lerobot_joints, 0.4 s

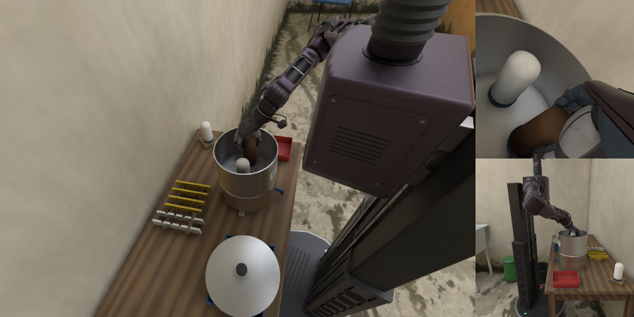R joints 55 64 -98 133 23 -44 47, 342 -122 222, 0 0 -100, 72 69 0, 45, tips 12 9 105, 18 68 105, 3 66 106, -11 64 102, -23 66 92. Torso joints 837. Base. Camera 70 342 810, 37 -52 -77, -87 -49 -8
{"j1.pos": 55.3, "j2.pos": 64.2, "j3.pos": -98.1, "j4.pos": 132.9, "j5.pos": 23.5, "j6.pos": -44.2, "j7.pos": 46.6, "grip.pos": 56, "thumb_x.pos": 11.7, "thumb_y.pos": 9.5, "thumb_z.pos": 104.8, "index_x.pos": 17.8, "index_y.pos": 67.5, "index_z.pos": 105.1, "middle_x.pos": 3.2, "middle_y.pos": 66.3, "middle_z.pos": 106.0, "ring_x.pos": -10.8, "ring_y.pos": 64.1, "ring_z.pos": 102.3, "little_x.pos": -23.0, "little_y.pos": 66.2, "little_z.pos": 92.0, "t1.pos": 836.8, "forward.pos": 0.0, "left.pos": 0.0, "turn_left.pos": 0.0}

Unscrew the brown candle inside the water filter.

{"j1.pos": 58.7, "j2.pos": 64.5, "j3.pos": -100.9, "j4.pos": 131.0, "j5.pos": 29.3, "j6.pos": -39.3, "j7.pos": 38.3, "grip.pos": 32, "thumb_x.pos": 15.8, "thumb_y.pos": 45.9, "thumb_z.pos": 93.8, "index_x.pos": 17.1, "index_y.pos": 48.4, "index_z.pos": 101.3, "middle_x.pos": 3.7, "middle_y.pos": 56.5, "middle_z.pos": 102.3, "ring_x.pos": -10.8, "ring_y.pos": 60.9, "ring_z.pos": 102.3, "little_x.pos": -23.0, "little_y.pos": 63.6, "little_z.pos": 92.0, "t1.pos": 836.8, "forward.pos": 0.0, "left.pos": 0.0, "turn_left.pos": 0.0}
